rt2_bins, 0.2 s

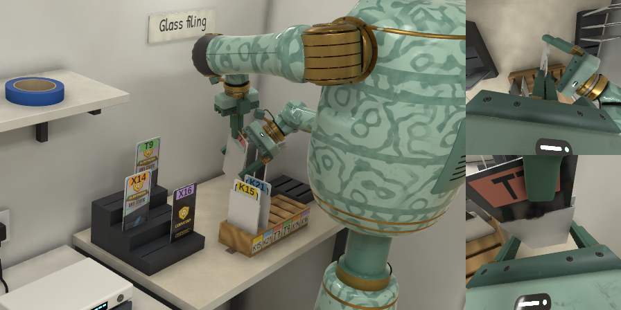R 486 -77 158, 40 66 -64, 92 -24 33, 93. L 474 -60 251, 2 -17 -99, -30 -94 16, 1. Base. Camera -607 1243 875, 59 -71 -38, -74 -67 10

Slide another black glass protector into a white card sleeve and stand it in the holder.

0 128 128 128 128 128 128 64 129 127 124 128 129 128 200 128 128 128
